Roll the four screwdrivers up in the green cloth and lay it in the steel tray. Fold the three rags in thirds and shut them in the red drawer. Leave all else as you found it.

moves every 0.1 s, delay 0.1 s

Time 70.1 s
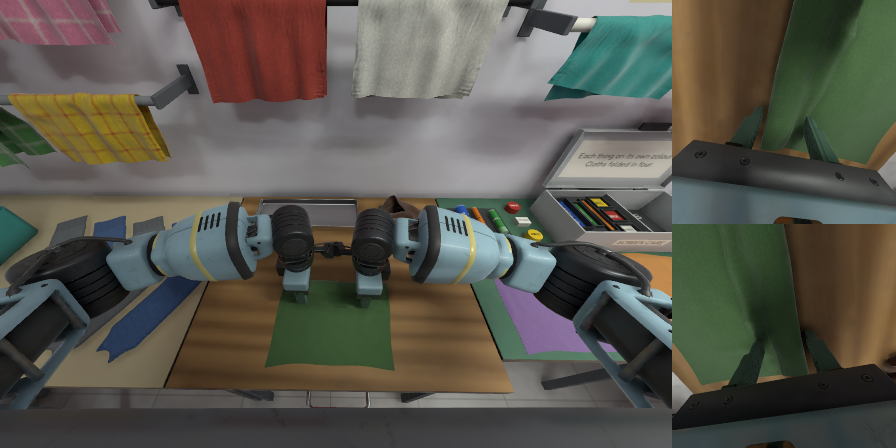C549 R515634309500600500502500600059e590578288 L481633314500600500498500400056e408576290 E500548

hold
hold
R500500500500500499497 L500500500500500500497
hold
L500500500500500500497
R500500500500500500497
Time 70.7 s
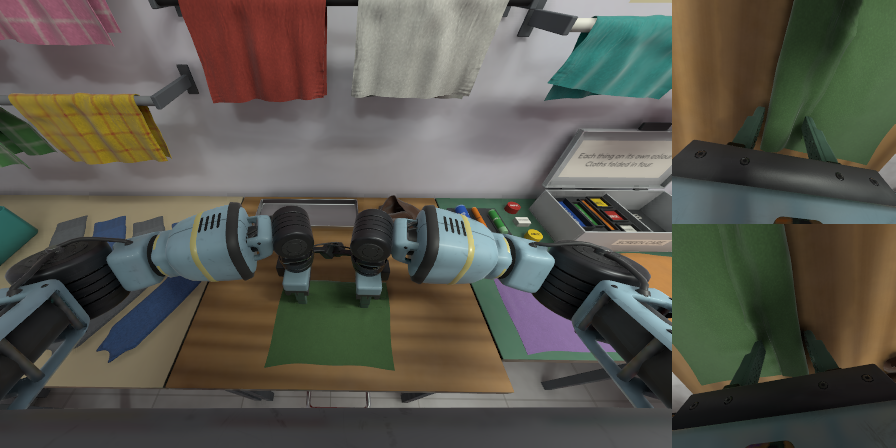C549 R515634309500600500502500600056e590578288 L481633314500600500498500400053e408576290 E500548

hold
hold
R500500500500500500497 L500500500500500500497
hold
R500500500500500500497 L500500500500500500497
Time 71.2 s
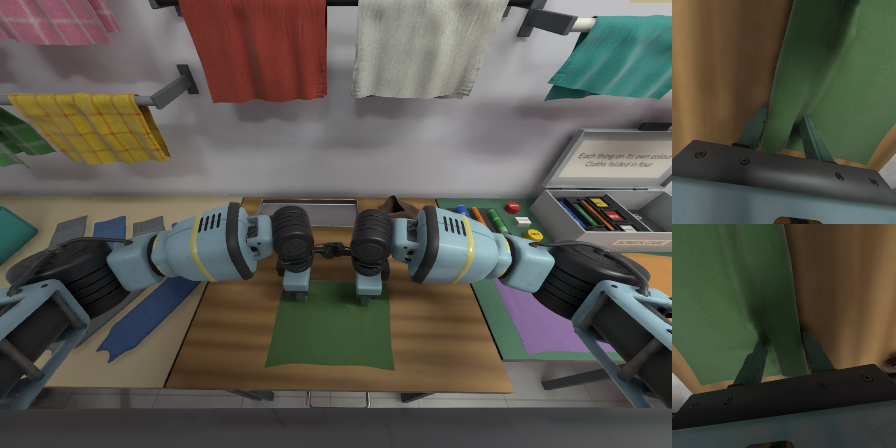C549 R515634309500600500502500600050e590578288 L481633314500600500498500400047e408576290 E500548

hold
R500500500500500500497
hold
hold
hold
